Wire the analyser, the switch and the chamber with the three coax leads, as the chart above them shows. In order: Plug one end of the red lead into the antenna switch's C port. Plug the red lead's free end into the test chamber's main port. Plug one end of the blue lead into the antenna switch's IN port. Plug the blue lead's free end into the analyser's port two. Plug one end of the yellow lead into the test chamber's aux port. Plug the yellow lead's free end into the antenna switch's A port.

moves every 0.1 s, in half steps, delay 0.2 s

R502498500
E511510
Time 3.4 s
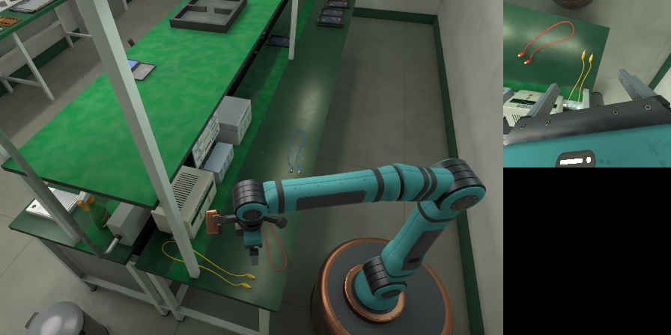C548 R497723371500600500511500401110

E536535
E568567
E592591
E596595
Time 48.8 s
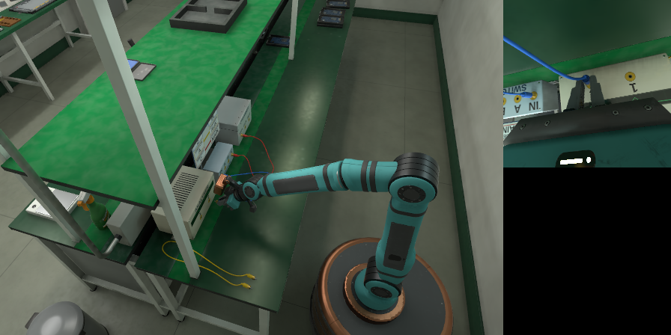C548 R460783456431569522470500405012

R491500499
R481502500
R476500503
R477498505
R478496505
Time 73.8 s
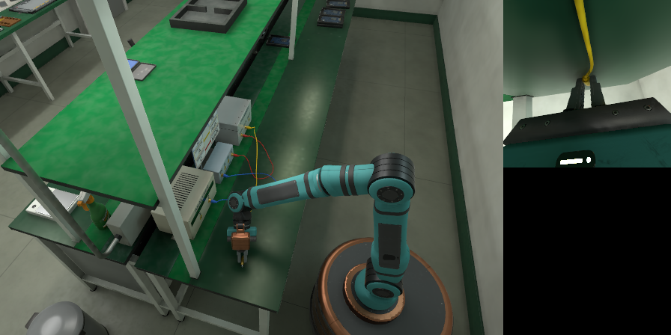C548 R486792391499569428600500499012

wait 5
R502476508500504500500
R502454520500508500500
R505438544500520502500
R506438564500532502500
R504448578500542500500
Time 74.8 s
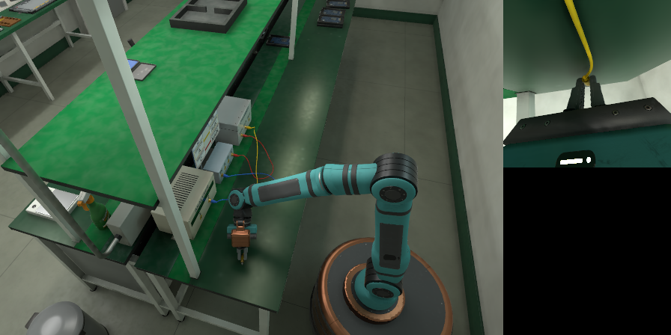C548 R486788393497569428600500496011

R503458584500548500500
R503468587500550500500
R504474590502550500500
R503480592502550499500
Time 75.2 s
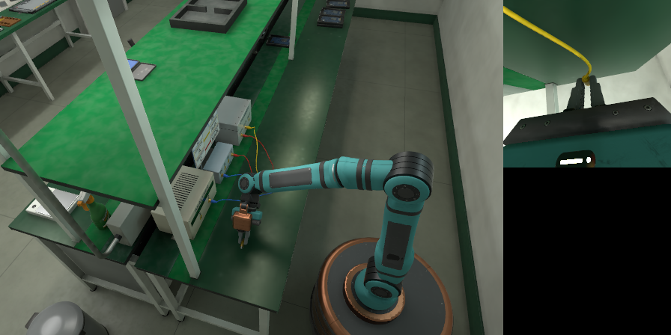C548 R486780406480569430596500472011

R503482592503550501500
R502486593501552502500
R502486594501552502500
R502488597502552499500
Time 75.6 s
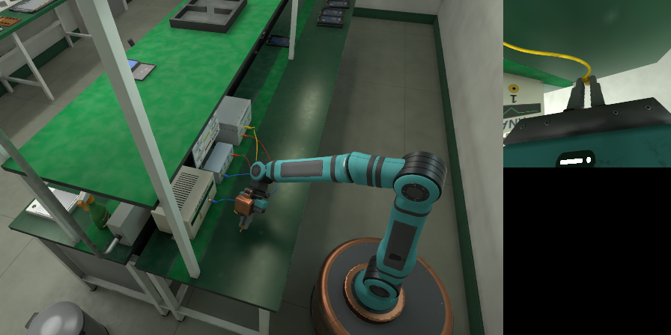C548 R487777422461569439584500446011

R502492597502550499500
R502494598501550499500
R501494598501550501500
R499496598502550501500
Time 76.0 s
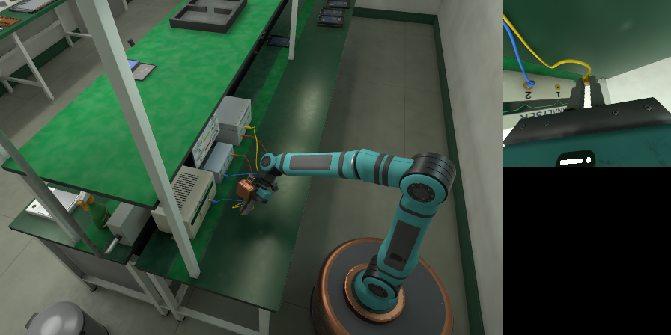C548 R487775438445569453564499423011

R499498598502550501500
R498500600502552501500
R497502598502552501500
R496502599503552499500
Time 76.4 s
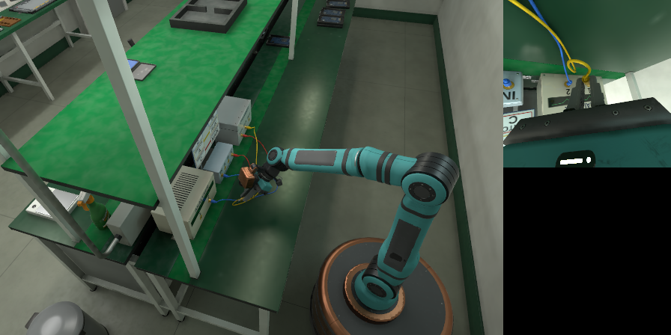C548 R486775457433569473536499407011

R495504599502550499500
R493506599502550500500
R491508600502550500500
R487512599502552500500
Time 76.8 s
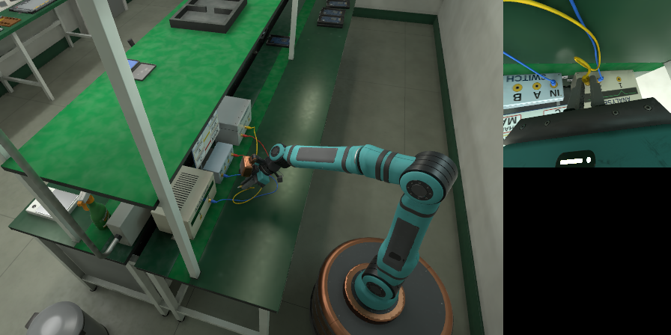C548 R486775472429570492511499401011

R482516598502550500500
R473522596502544500500
R465526590502534500500
R457530573502520500500
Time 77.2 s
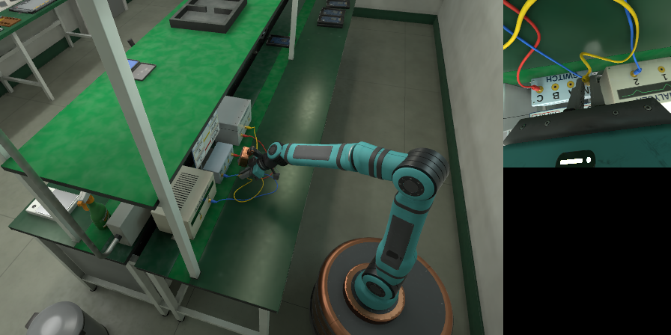C548 R483778491430569515479499402011

R455526549
R468518526
R484506509501502502500
hold
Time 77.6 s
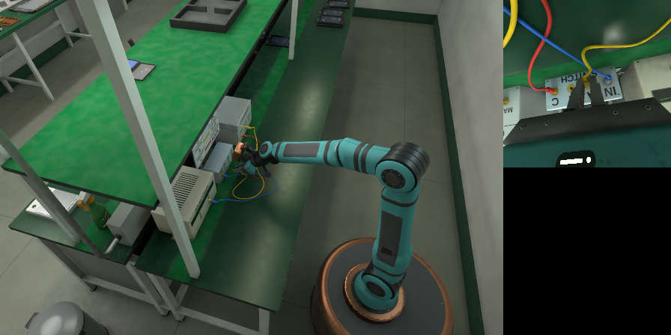C548 R476783501432570521470500405011

hold
hold
hold
R492498502
R483498505
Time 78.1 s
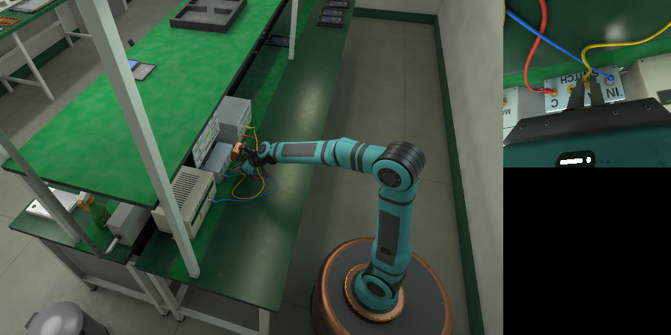C548 R475784502431569522469500405011

R475498508
R475498508
R479494507
R483496505
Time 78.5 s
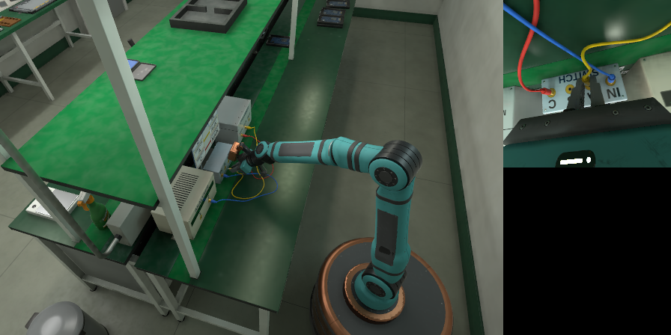C548 R472784503431569522470500405011

R485498505
R483498505
R481500506501500504500
R477500507
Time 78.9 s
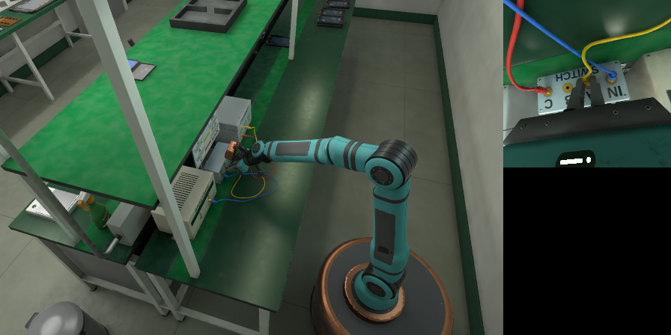C548 R469784504431569522470500405011

R479500507
hold
R496498501
R504496499502500499500
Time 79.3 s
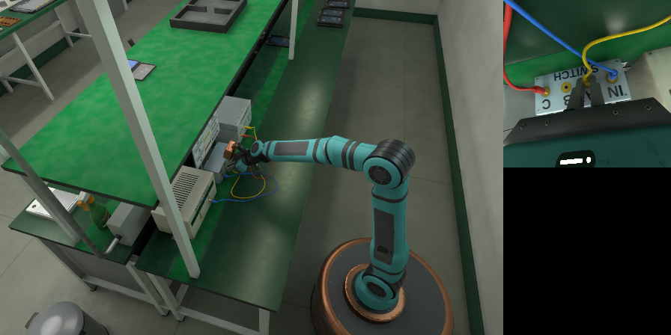C548 R467784505431569521470499405012

R506496498
R506496498
hold
hold
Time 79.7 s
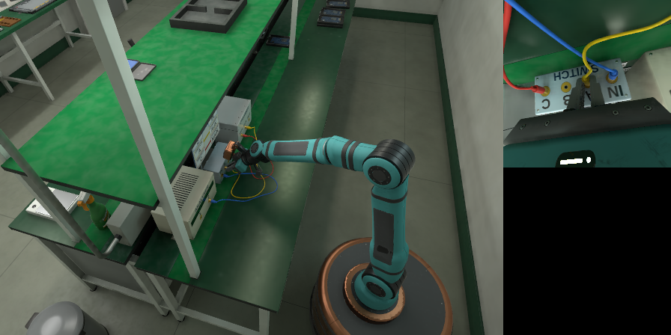C548 R467784505431569522470500405012

R504496499499500498518
R502496499
hold
hold
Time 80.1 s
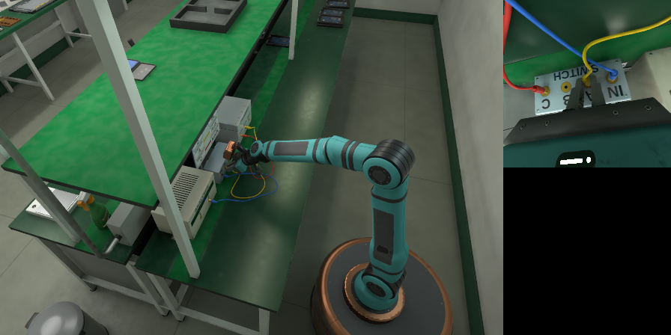C548 R467784505431569522470500405024

hold
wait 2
R517476493
R534456489
R562430483
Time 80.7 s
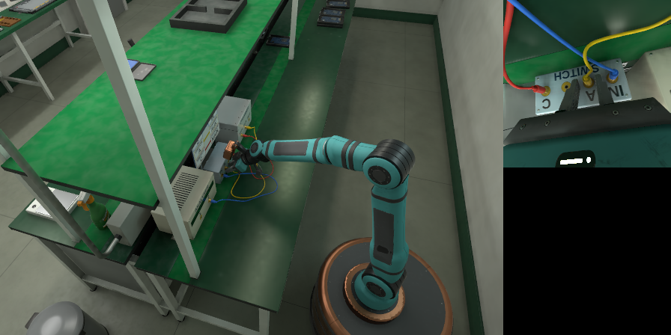C548 R467784505432570522470500405030

R583418482
R601412481
R610412482
R614418483
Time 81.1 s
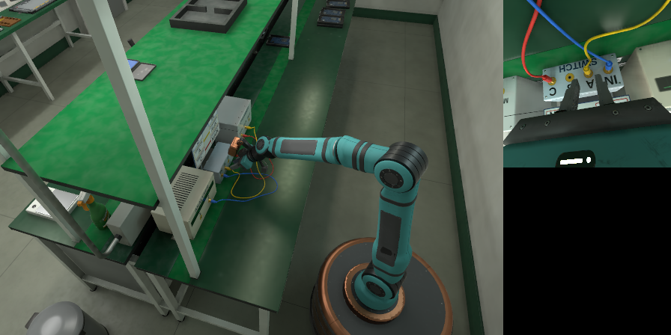C548 R475775503432570522470500405030

R610422482
R600432485500500500500
R582444487
R554462491
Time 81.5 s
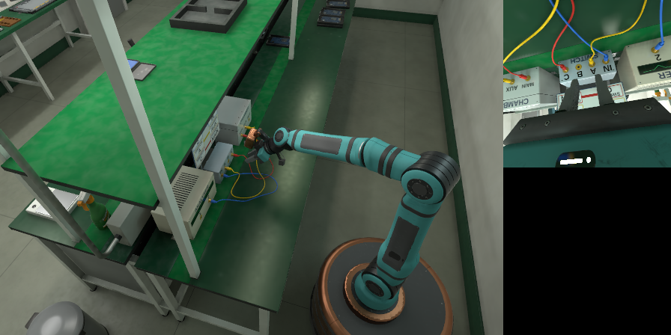C548 R494761500431569522470500405030

hold
hold
hold
hold
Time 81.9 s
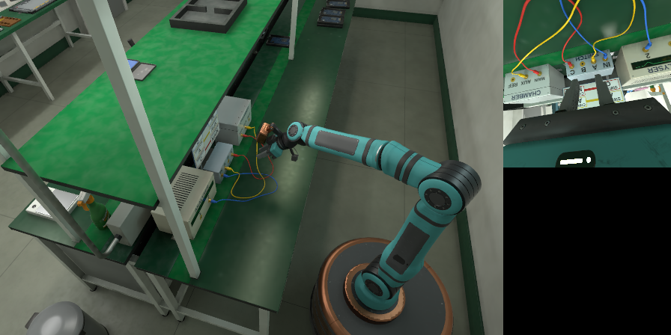C548 R504754498431569522470500405030

hold
hold
hold
hold
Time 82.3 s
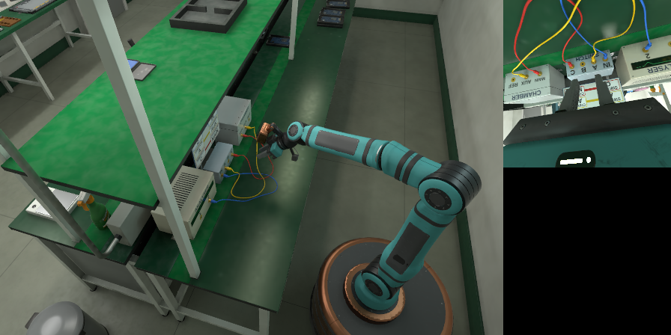C548 R504754498432570522470500405030

hold
hold
hold
hold
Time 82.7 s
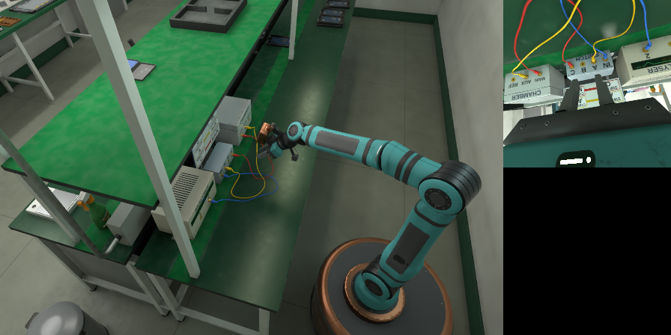C548 R504754498432570522470500405030

done
